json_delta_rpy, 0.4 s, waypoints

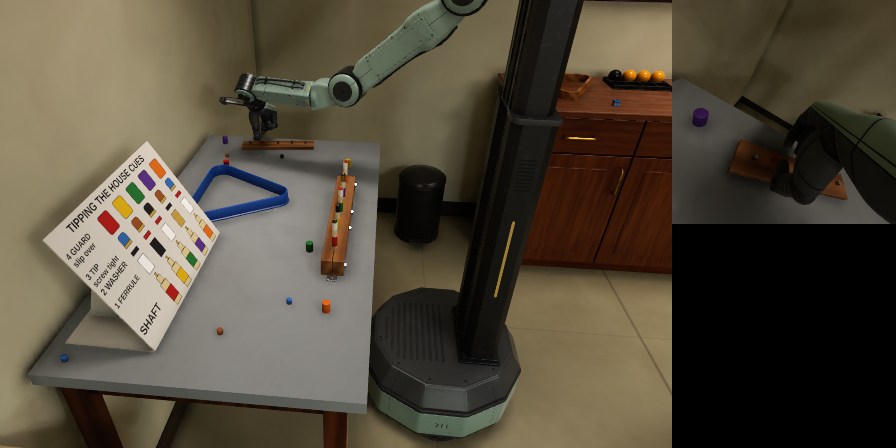R 696 -303 36, 0 -3 -100, -13 -99 3, 11, tips 22 35 129, 23 78 131, 8 52 89, -13 48 79. Base. Camera 250 1323 767, 9 -83 -55, -99 -11 1

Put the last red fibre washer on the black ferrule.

{"arm": {"position": {"x": 2.6, "y": 0.4, "z": -26.1}, "thumb": {"thumb_x": 0.1, "thumb_y": -0.2, "thumb_z": -0.2}, "index": {"index_x": -0.4, "index_y": -0.2, "index_z": -0.1}, "middle": {"middle_x": 0.0, "middle_y": 0.2, "middle_z": -0.6}, "ring": {"ring_x": 0.0, "ring_y": 0.0, "ring_z": 0.1}}, "base": {"forward": 0.2, "left": 0.0, "turn_left": 0.0}}
